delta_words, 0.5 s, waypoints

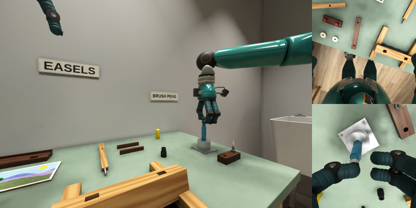R 188 76 429, -1 100 3, 4 3 -100, 12, tips 0 -13 124, 12 16 131, -12 15 130. L -239 -144 157, 0 100 0, 69 0 73, 126, tips 0 75 145, 12 -74 147, -12 -74 147. Base. Camera 181, 0 1 100, 100 0 0

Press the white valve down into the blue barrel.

R right 7 up 17 near 8 tipnear 1 open 3t500497505i500499500m500500500 L away 2 tipaway 0 B500500500
